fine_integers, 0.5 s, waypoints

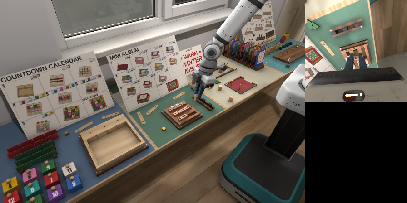R 383 -395 848, 16 -7 -98, 39 92 0, 15. Base. Camera 1018 -24 1416, -51 -56 -65, -72 69 -3
38297,-39487,84821,5904,29113,-538,1470,0,0,0

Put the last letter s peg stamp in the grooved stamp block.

45380,-38382,81835,2753,29498,-267,670,5,-3,0
